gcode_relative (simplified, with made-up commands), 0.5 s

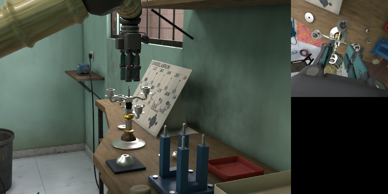R 754 48 1080, 0 -1 -100, -1 -100 1, 38. Camera 282 -1122 1259, 41 89 -20, 91 -41 1

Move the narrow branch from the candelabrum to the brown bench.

G91 G1 X-0.5 Y8.4 Z-8.8 A0.1 B-0.2 C-0.4 S38.0
